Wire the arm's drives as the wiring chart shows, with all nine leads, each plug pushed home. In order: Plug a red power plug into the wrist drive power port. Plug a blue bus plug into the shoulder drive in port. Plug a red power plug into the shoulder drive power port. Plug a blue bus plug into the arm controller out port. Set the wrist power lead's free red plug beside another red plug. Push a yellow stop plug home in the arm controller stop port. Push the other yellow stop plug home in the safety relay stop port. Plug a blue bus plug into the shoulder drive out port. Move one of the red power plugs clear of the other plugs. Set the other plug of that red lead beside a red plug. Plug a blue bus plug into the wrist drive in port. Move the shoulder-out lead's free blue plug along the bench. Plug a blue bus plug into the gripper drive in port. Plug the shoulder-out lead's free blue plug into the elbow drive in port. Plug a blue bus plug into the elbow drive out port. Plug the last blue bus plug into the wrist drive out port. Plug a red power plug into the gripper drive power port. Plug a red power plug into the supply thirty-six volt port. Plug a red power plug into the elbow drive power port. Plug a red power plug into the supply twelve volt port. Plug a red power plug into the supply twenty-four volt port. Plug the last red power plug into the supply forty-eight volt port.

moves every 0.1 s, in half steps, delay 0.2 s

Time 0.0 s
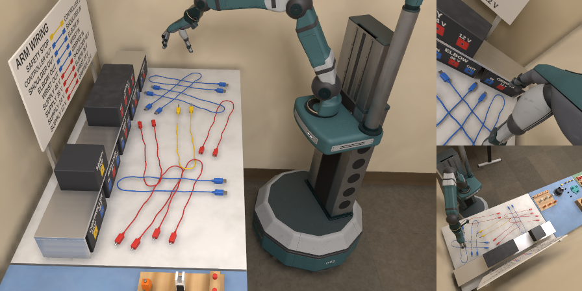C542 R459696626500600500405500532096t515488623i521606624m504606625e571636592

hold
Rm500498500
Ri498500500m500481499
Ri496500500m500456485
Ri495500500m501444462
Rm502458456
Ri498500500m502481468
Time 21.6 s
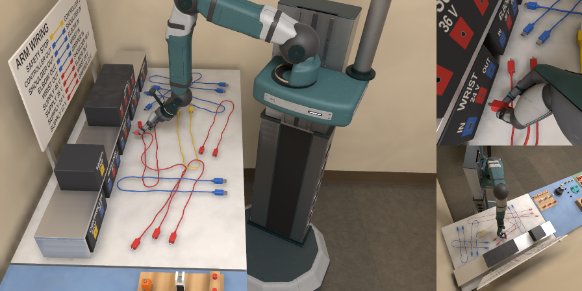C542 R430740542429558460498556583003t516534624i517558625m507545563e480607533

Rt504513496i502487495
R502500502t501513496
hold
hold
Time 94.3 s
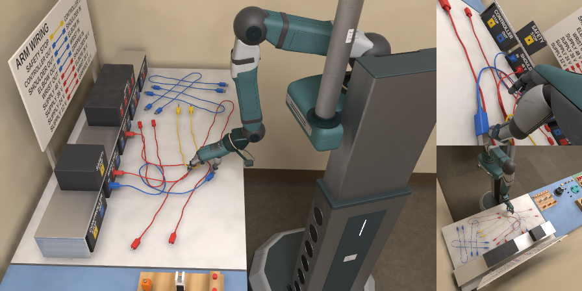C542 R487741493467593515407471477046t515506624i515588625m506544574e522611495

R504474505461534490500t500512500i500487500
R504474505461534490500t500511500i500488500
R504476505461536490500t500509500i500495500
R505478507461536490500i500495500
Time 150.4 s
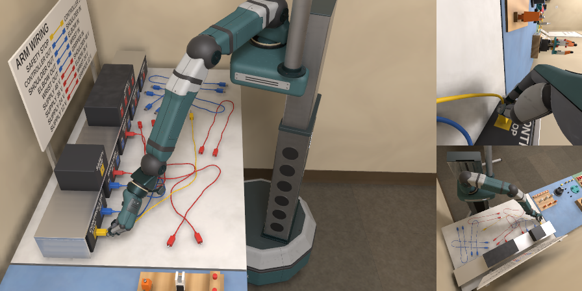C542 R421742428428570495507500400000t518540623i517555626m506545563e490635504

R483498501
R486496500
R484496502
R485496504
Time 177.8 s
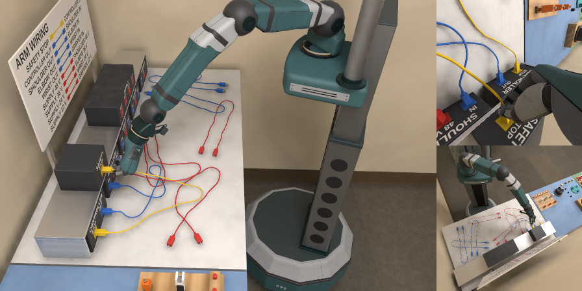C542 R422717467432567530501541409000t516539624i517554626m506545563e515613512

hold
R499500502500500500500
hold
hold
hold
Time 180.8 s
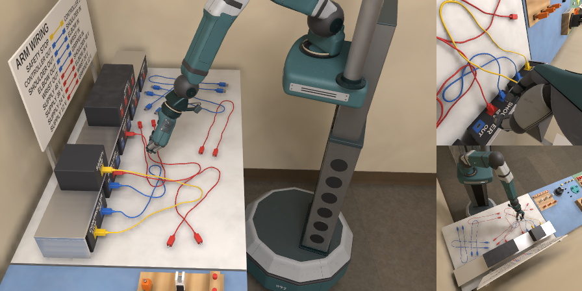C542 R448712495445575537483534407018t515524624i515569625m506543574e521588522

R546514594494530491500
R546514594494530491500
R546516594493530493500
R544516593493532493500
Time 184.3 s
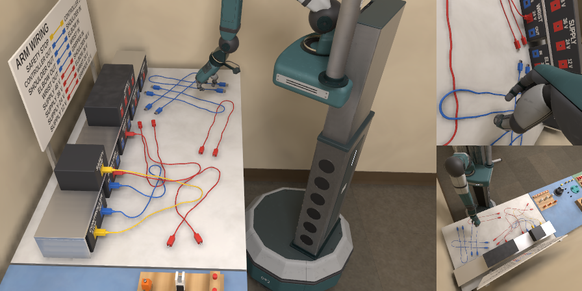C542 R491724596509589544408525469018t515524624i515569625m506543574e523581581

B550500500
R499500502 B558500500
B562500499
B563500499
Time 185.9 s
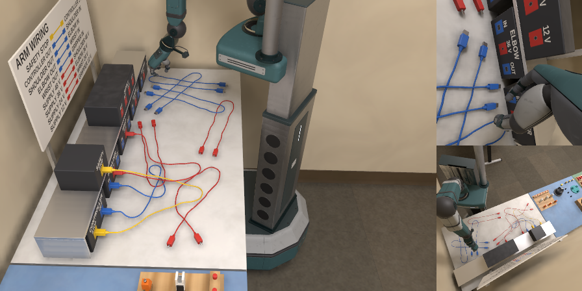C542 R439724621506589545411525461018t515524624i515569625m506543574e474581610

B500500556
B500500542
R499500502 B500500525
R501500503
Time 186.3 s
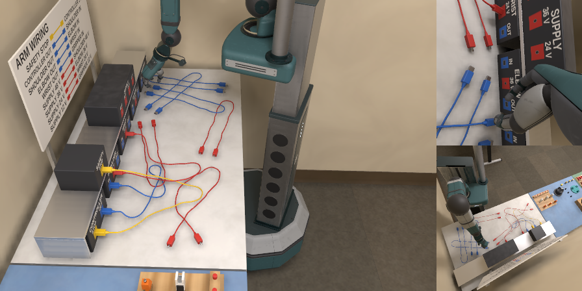C542 R435724600498589545419525446018t515524624i515569625m506543574e470581595

R501500503
hold
hold
hold
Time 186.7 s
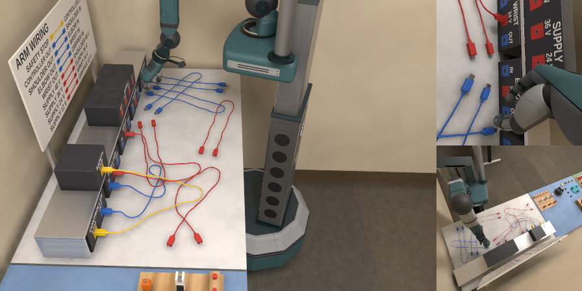C542 R434724597497589545421525444018t515524624i515569625m506543574e470581592

R501506524497514498500t500488500i500512500
R500512550492526497500t500482500i500519500
R501516563491532496500
R500516565491534496500
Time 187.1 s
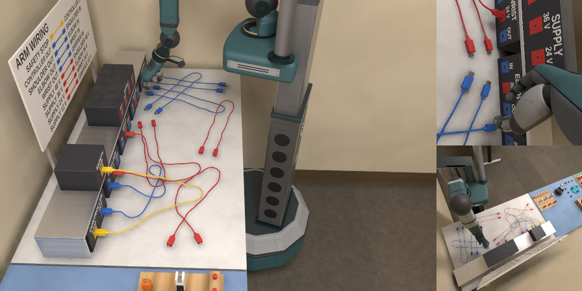C542 R435725601500590543417525449026t515519624i515575625m506543574e470582593

R501514568491534496500
R501514568492534497500
R502516566492534497500t500499500
R501516568492532497500
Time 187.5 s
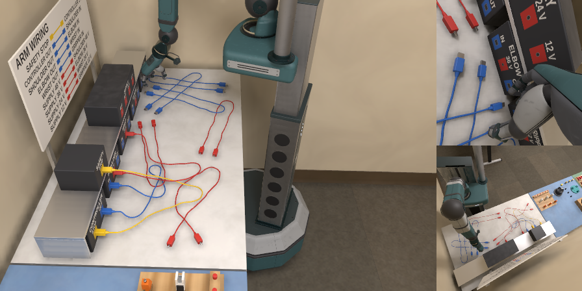C542 R435728614513593535408525469045t515506624i515588625m506543574e469584603

R503514564492530497500
R504512555494526498500
R503508535496516499500
hold
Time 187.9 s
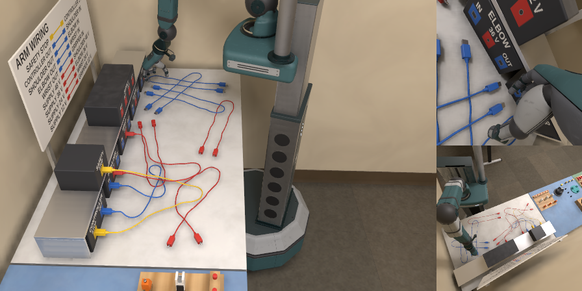C542 R435732627522594525404525490046t515505624i515588625m506543574e469588612

hold
hold
hold
R499524502
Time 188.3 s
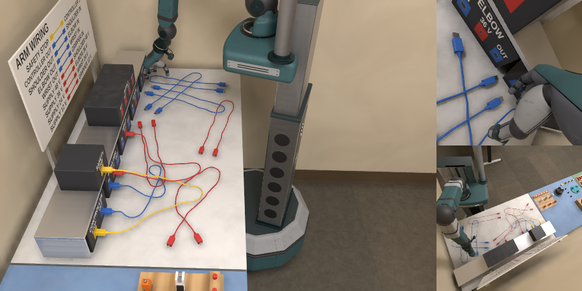C542 R436733629524594523403526494046t515505624i515588625m506543574e469589615

R497548501
R499560502
R503554507501502503500
R511532527501508503500
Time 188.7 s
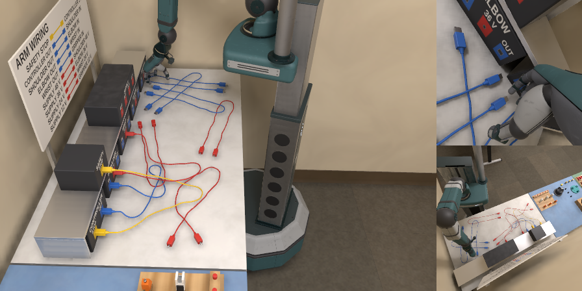C542 R435739630524594523404526494046t515505624i515588625m506543574e467593616

R518512545500514500500
R525502553500516500500
R533500551500514500500
R541498547500514500500
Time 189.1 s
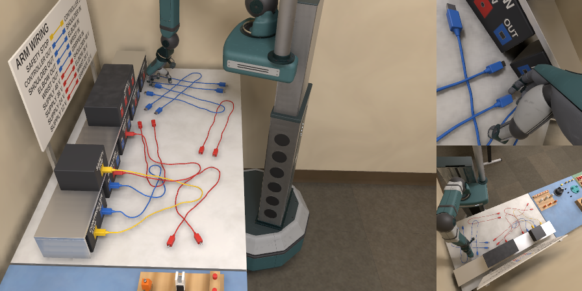C542 R438745636525595521403525501046t515505624i515588625m506543574e466600621

R543496540500514500500
R534486528500510500500
R522476517500506500500
R511480509
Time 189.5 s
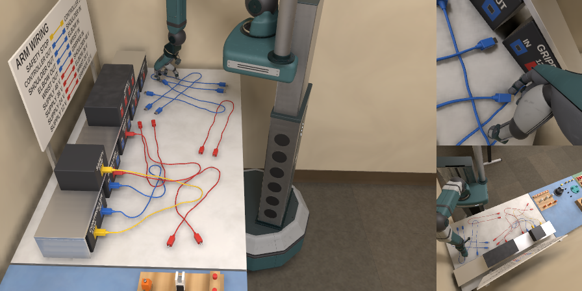C542 R446745645527595519404525511046t515505624i515588625m506543574e470600629

R505492503
hold
hold
hold
R500498500502498501500t500501500i500497500
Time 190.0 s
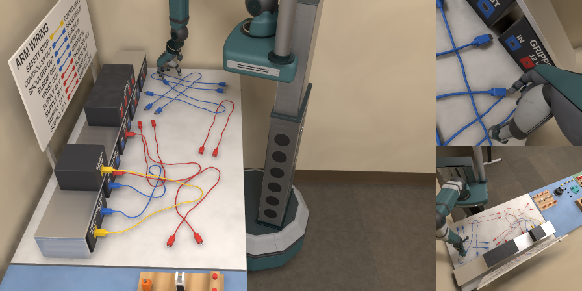C542 R448741646527594518404525513046t515505624i515588625m506543574e472596630

R499492490513484509500t500512500i500487500
R499486480527468518500i500487500
R498484474534462521500t500511500i500487500
R499486473536462522500t500509500i500495500
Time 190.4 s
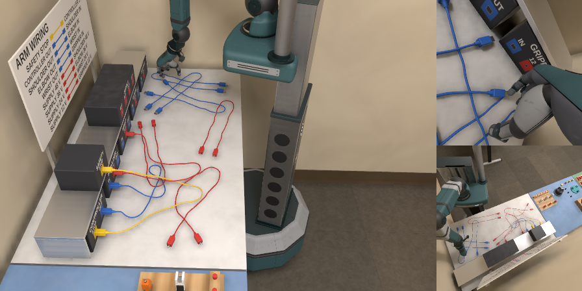C542 R447740645521594527402520506036t515511624i515581625m506543574e472596629

R498488474538464523500t500508500i500496500
R498488474539466521500t500497500i500499500
R499486476542468521500t501507498i501488498m500500499
R499488476540470519500t500503500i500497500m500500501
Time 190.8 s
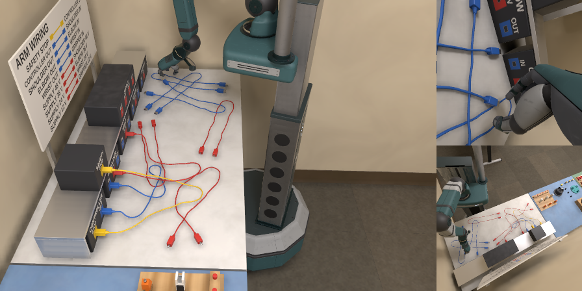C542 R446737641496585553402506483021t515522624i515572625m506543574e468600626

R500494486526482512500t501515497i501488497m500500499
R500498493t500500501i499503501m500500501
Rt501508498i501491498m500500499
R500500500502500501500t499494502i499506502m500500501
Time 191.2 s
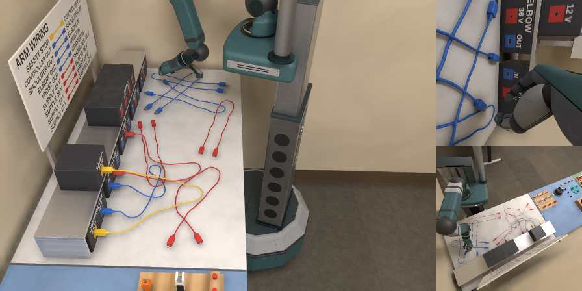C542 R445734638477569568406500467009t515529623i516563624m506543574e464608623

Rt500496501
hold
hold
Rt500499500
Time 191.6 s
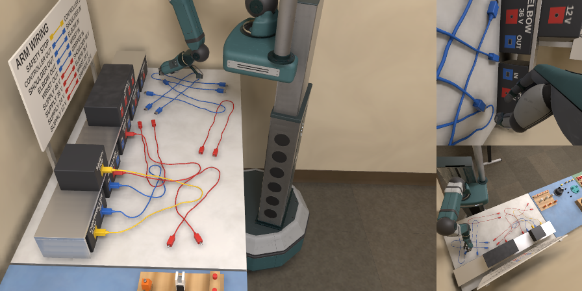C542 R445734638476569568406500467015t515526624i515568625m507543574e464609623

R501502498
hold
R498500499500500500500
R498500499
hold
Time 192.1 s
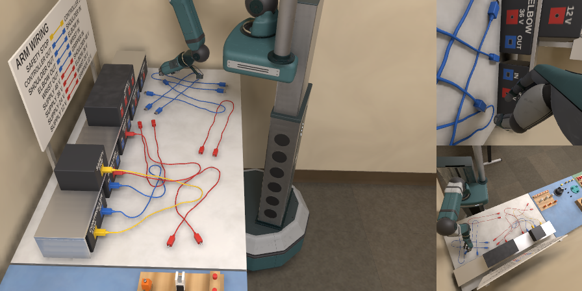C542 R445734637476569568406500467016t515525624i515569626m507543574e463609623

hold
R489486473500492500500
R476472446500482500500
R468466426502478501500
R467464423502476501500
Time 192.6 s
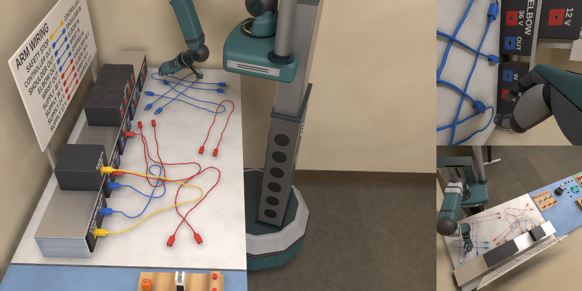C542 R444733635474569568406500465017t515525624i515569626m507543574e463608621

R469468434502478501500
R476476446500484500500
R485486468500490500500
hold
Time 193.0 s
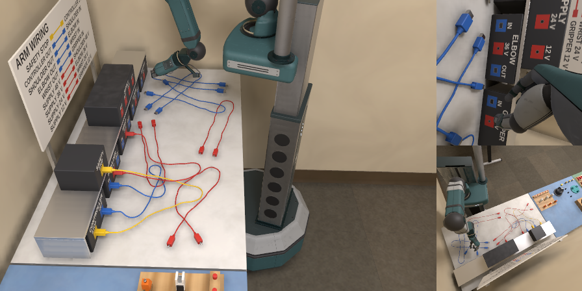C542 R437726620463568564413500450017t515525624i515569626m507543574e461600609

R499500497
hold
hold
hold
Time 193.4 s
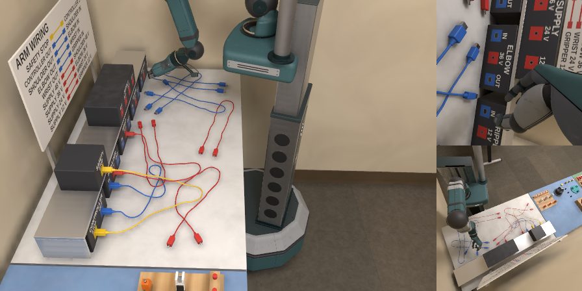C542 R435724616461568562416500446017t515525624i515569626m507543574e462598605

B500500504
B500500514
B500500529
B500500543
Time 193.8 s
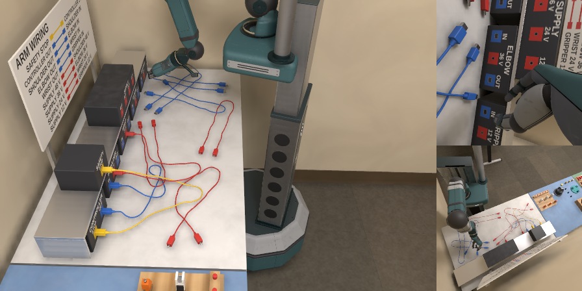C542 R435724616460568562416500446017t515525624i515569626m507543574e461598605

B500500555
R500500500 B500500564
B500500570
R500500497 B500500573
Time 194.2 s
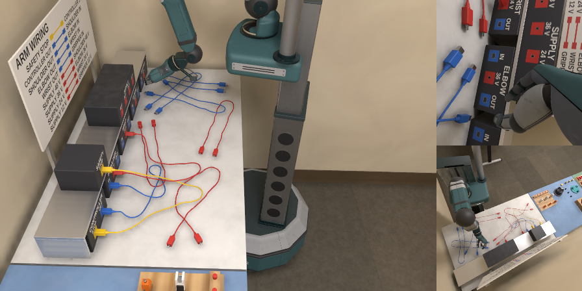C542 R432724602454568557423500437017t515525624i515569626m507543574e460598594

B500500574
B500500571
B500500564
B500500554
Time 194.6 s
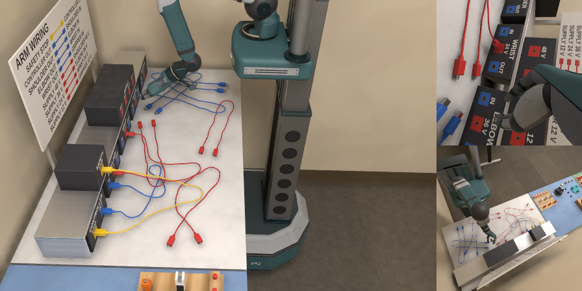C542 R431724576443568546438500422017t515525624i515569626m507543574e460599574

R499500503 B500500542
B500500528
B500500513
R499500503 B493500503
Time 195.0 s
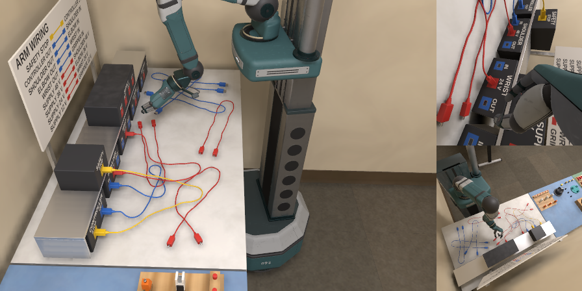C542 R434724556436568536452500412017t515525624i515569626m507543574e462599559

B479500499
B463500499
B452500499
B448500499
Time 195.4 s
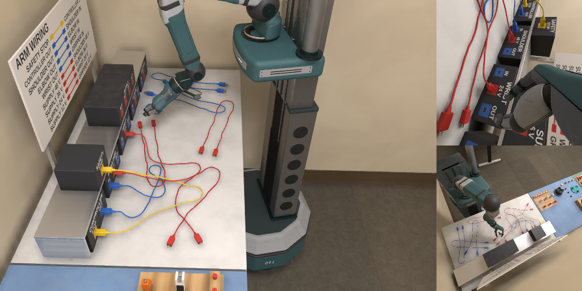C542 R438724554435568534453501412017t515525624i515569626m507543574e467599558

B452500499
B462500499
B477500500
B492500498
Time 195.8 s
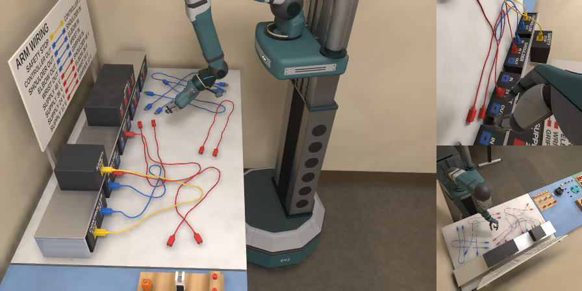C542 R459724558435568534453500412017t515525624i515569626m507543574e487599562

R495502498 B500500490
B501500478
R501500502 B500500465
B500500453
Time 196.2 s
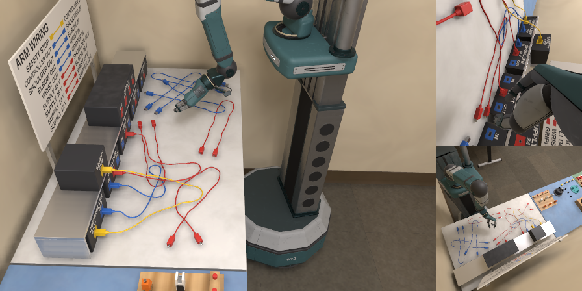C542 R464724561435568535452500412017t515525624i515569626m507543574e492598564

R499500503 B500500443
B500500435
B500500429
B500500424
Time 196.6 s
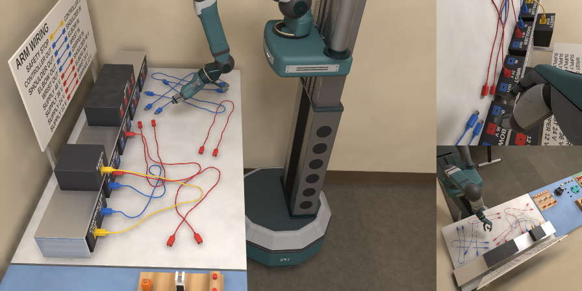C542 R461724576441568543441500419017t515525624i515569626m507543574e490599576

B500500421
B500500422
B500500424
B500500427
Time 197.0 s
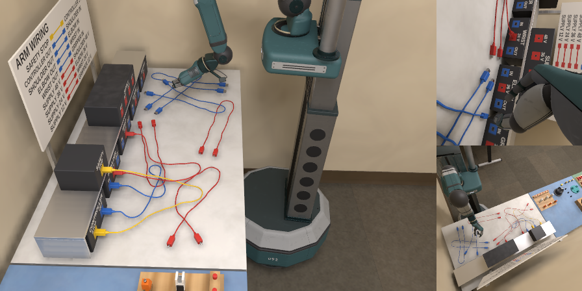C542 R462724603452568555425500434017t515525624i515569626m507543574e489598596

B500500433
B500500440
B500500451
B500500461
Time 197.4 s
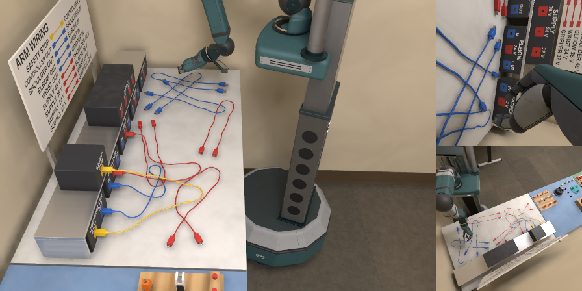C542 R467724629465568564412500452017t515525624i515569626m507543574e493598616

R500500500 B500500473
B500500485
R499500497
hold
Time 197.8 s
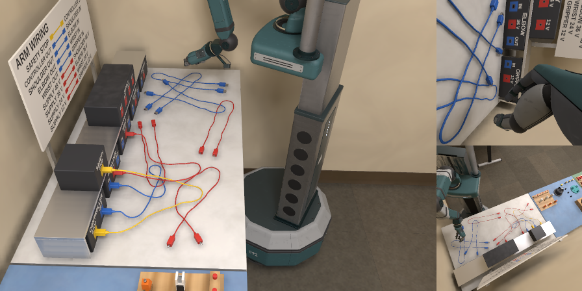C542 R473724643473568568407500463017t515525624i515569626m507543574e496598627

hold
hold
R476508496498498499500
R449516492496496498500
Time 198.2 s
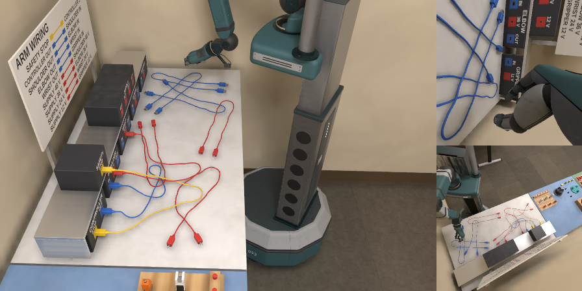C542 R473724643473568568407500463017t515525624i515569626m507543574e497599627

R429522488494494498500
R420526484493494497500
R420526484493494497500
R426522484494494498500
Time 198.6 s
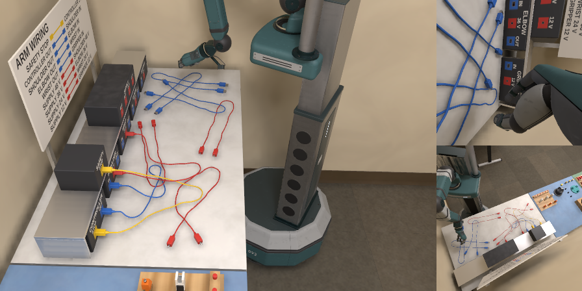C542 R464727642472570566408500461017t515525624i515569626m507543574e495600625

R440518488494496498500
R453514489
R473508491
hold
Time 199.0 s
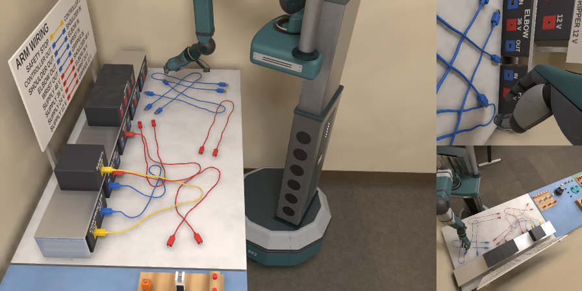C542 R449732639471573562410500457017t515525624i515569626m507543574e492603620

R499500497500500500500
hold
R498502499t500504500i500496500
R492520508500502500500t501510498i502489498m500500499
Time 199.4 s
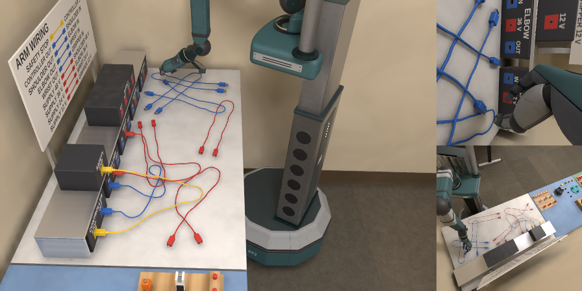C542 R445733638471574561410500457017t515525624i515569626m507543574e492604619

R487542516500504500500t500504500i500496500m499500500
R486554518t501512497i502488496m500500499
R489554515499504502500t499497501i499502501m500501500
R497546507t499497501i499504501
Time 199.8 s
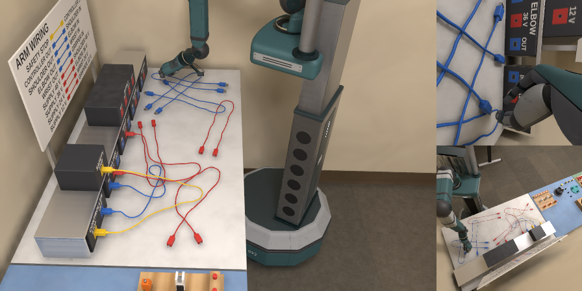C542 R444739640472574561409500458007t516531624i516562625m506543574e491608621

R499534502m500500501
R500518500
hold
hold
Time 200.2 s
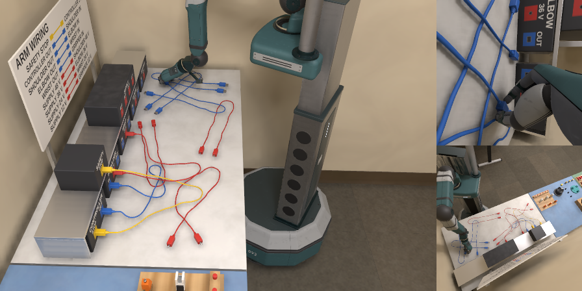C542 R442748642472574561409499459010t515529624i515564625m506544574e489618622

hold
hold
Rt500506500i500495500
hold
Ri500494500
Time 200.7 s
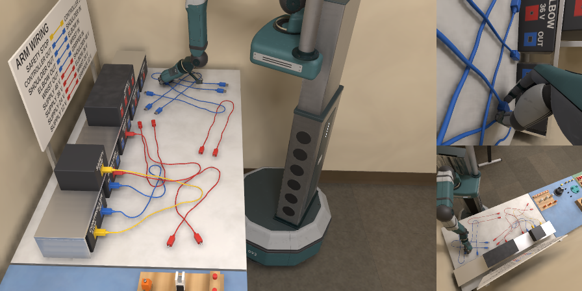C542 R442748642472574561409499459010t515529624i515564626m506544575e489619622

Rt501505498i501494498m500500499
Rt502517494i503482493m500500497
Rt503529487i505472486
Rt504532485i506470484m500500497
